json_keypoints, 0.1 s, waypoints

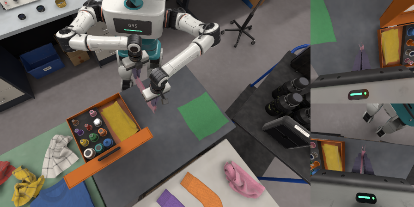R 356 36 1035, 1 -3 -100, -57 82 -3, 10. L 522 151 1036, 3 -4 -100, 57 -82 5, 2. Base. Camera 863 147 1849, -39 1 -92, -8 100 5
{"right": {"points": [354.8, 39.1, 1155.3, 364.8, 23.9, 1035.7, 347.9, 48.3, 1034.9]}, "left": {"points": [518.2, 155.8, 1156.0, 528.1, 142.3, 1036.6, 515.4, 160.6, 1035.6]}, "base": [0.0, 0.0, 0.000]}

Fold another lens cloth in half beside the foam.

{"right": {"points": [354.4, 38.9, 1161.2, 364.7, 24.8, 1041.8, 350.0, 45.9, 1040.8]}, "left": {"points": [519.4, 155.1, 1161.0, 529.1, 141.6, 1041.6, 516.6, 159.7, 1040.6]}}
